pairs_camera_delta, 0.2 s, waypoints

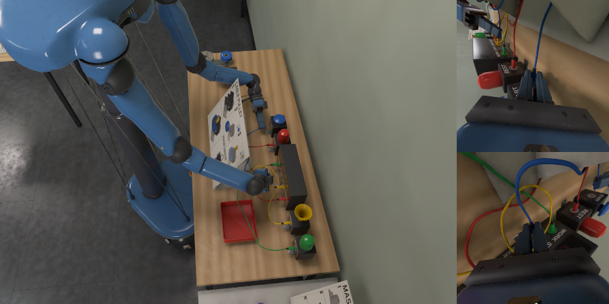R 169 111 1496, 31 -8 95, -8 -99 -6, 10. L 164 -130 1654, 20 98 0, -5 1 100, 10. Base. Camera 1379, 0 -53 -85

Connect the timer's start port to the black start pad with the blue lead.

R: position x=+10 y=+0 z=+2 rotation rx=-3.3 ry=+0.4 rz=-0.3 grip=-10 | L: position x=+2 y=-1 z=-1 rotation rx=+0.9 ry=+0.1 rz=+8.2 grip=-10 | base forward=+0 left=+0 turn_left=+0.0
